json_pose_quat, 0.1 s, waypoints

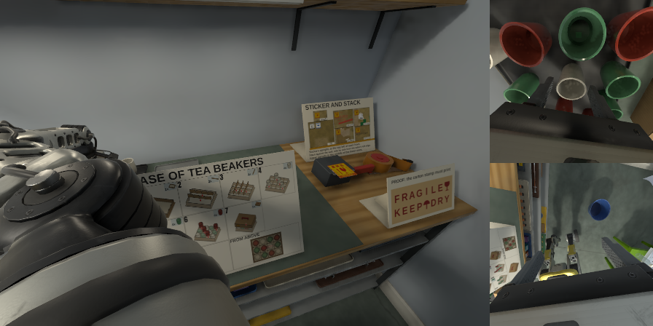R 358 -186 398, 0 0 -100, 0 -100 0, 110. L -46 794 67, -16 14 -98, -68 -74 0, 66. Base. Head 52 36. Camera 94 69 523, 49 63 -59, 79 -61 0
{"right": {"position": [0.358, -0.186, 0.398], "rotation": [0.000, 1.000, 0.000, 0.000], "gripper": 0.110}, "left": {"position": [-0.046, 0.794, 0.067], "rotation": [0.036, -0.926, 0.362, 0.098], "gripper": 0.066}, "base": [0.000, 0.000, 0.000], "head": [0.909, 0.636]}

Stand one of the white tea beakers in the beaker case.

{"left": {"position": [-0.046, 0.794, 0.068], "rotation": [0.036, -0.924, 0.367, 0.098], "gripper": 0.047}, "head": [0.904, 0.635]}
